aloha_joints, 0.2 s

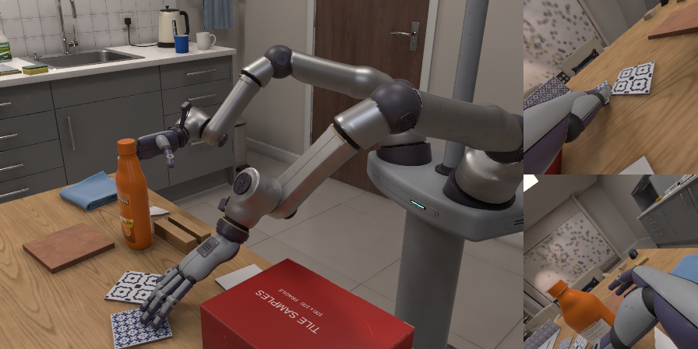R joints 11 62 76 -70 -41 108, 780 -159 151, 25 93 -26, 97 -26 -1, 99, tips 17 -6 137, 28 109 138, 6 109 138, -17 109 133. L joints 1 65 76 -94 23 91, 745 218 -8, 1 0 -100, -97 -23 -1, 34, tips 61 -114 82, 33 -158 106, 5 -170 110, -22 -160 106. Camera 906 998 589, -32 -87 -38, -94 35 -1
[0.017, 1.130, 1.334, -1.638, 0.404, 1.591, 0.32, 0.061, -0.114, 0.082, 0.033, -0.158, 0.106, 0.005, -0.170, 0.110, -0.022, -0.160, 0.106, 0.187, 1.083, 1.319, -1.220, -0.718, 1.883, 0.94, 0.017, -0.006, 0.137, 0.028, 0.109, 0.138, 0.006, 0.109, 0.138, -0.017, 0.109, 0.133]

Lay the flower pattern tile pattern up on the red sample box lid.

[0.013, 1.133, 1.335, -1.583, 0.403, 1.547, 0.31, 0.061, -0.114, 0.082, 0.034, -0.158, 0.106, 0.005, -0.168, 0.112, -0.022, -0.160, 0.106, 0.187, 1.085, 1.315, -1.225, -0.717, 1.888, 0.94, 0.017, -0.006, 0.137, 0.028, 0.109, 0.138, 0.005, 0.109, 0.138, -0.017, 0.109, 0.133]
